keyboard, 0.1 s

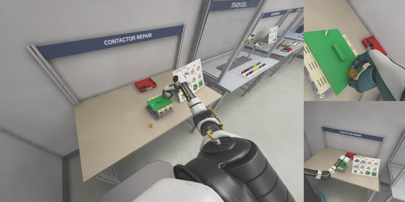R 130 594 617, 1 100 0, -87 0 50, 21, tips 15 29 124, 24 65 125, 6 65 125, -10 40 64, -21 39 57. Base. Head -32 46. Camera 708, 0 72 69, 100 0 0

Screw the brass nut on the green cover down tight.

> e9 x15 index 0 -1 0 middle 0 -1 0 ring 0 0 -1 little 0 1 -2
